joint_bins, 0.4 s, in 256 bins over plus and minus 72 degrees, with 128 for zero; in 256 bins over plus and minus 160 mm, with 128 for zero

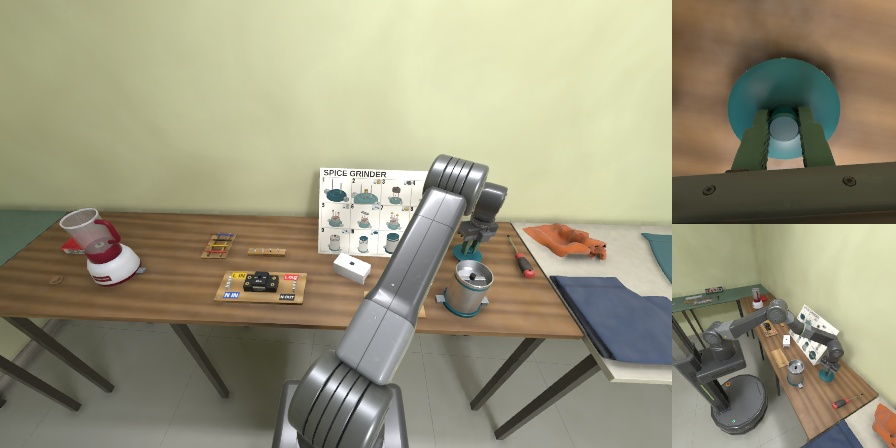R joints 32 73 39 0 68 133, 628 -435 33, 0 0 -100, 26 -97 0, 23. Torso joints 487. Base. Camera -82 1 738, 76 3 -65, 4 -100 0

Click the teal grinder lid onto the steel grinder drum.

129 114 137 128 132 130 35 128 128 128 128
